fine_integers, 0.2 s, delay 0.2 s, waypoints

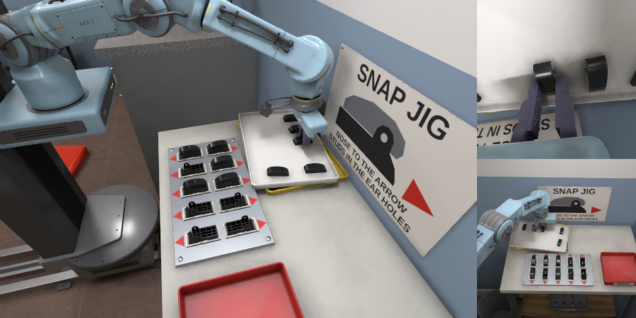R 704 -333 36, 9 0 -100, 4 100 0, 16. Camera 431 -810 442, 16 72 -68, 97 -23 -2
70399,-33319,3626,673,30517,-25,1557

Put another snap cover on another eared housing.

66501,-33600,6113,678,30511,-23,0
